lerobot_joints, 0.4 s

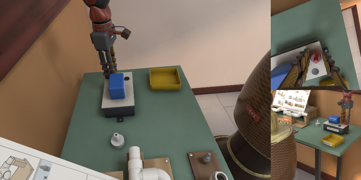R joints 20 42 18 74 0 45 0, 681 -237 94, -1 0 -100, -34 -94 0, 37. Torso joints 267. Camera 623 277 474, -4 -71 -70, -99 11 -5
{"j1.pos": 20.0, "j2.pos": 42.5, "j3.pos": 17.9, "j4.pos": 74.5, "j5.pos": -0.2, "j6.pos": 45.2, "j7.pos": 0.0, "grip.pos": 28, "t1.pos": 267.4}

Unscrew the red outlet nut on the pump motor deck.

{"j1.pos": 20.0, "j2.pos": 42.1, "j3.pos": 18.4, "j4.pos": 74.4, "j5.pos": 0.1, "j6.pos": 45.0, "j7.pos": 53.2, "grip.pos": 28, "t1.pos": 267.4}
